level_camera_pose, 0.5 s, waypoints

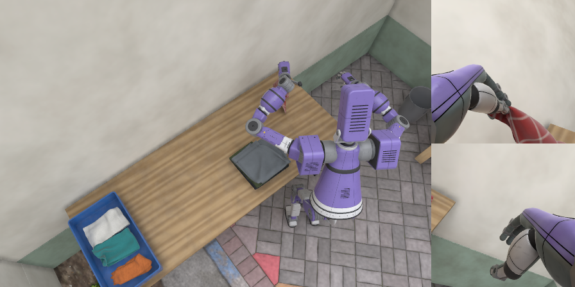R 743 1831 1304, -11 92 37, -34 -39 86, 49, tips 15 15 124, 21 79 125, 4 79 125, -12 79 122. L 340 1612 1253, 5 85 52, 2 52 -85, 0, tips 14 -46 125, 22 -55 127, 1 -51 125, -13 -47 122. Base. Camera 1983, -4 90 43, 100 5 0
R686958576489592537466461586049t500500500i500500500m500500500r500500500 L585903563505585552502552415000t500500500i500500500m500500500r500500500 B500500500

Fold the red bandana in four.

Rt500499500 L593879562506577563496563423000t507458476i497528486m503511494
